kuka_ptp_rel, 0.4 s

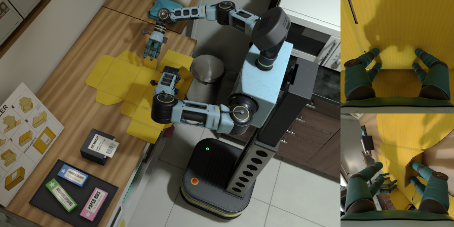R joints 67 37 -80 57 -46 67 -90, 572 -123 86, -2 82 -58, 1 -58 -82, 59, tips 19 -37 131, 19 38 131, -19 38 131, -19 -38 131. L joints 93 20 -118 101 -94 62 -7, 407 41 17, 1 0 -100, 2 -100 0, 72, tips 19 44 131, 19 -44 131, -19 -44 131, -19 44 131. Torso joints 742. Base. Camera 132 992 1520, 13 -51 -85, -92 -38 8

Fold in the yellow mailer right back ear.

R: PTP_REL {A1 -1.07, A2 -4.42, A3 -0.62, A4 -0.05, A5 -1.59, A6 -4.22, A7 1.99}
R: GRIP(56.7)
L: GRIP(72.7)
L: SET_thumb({thumb_x -0.4, thumb_y 0.8, thumb_z -0.2})
L: SET_middle({middle_x 0.0, middle_y 1.5, middle_z -0.6})
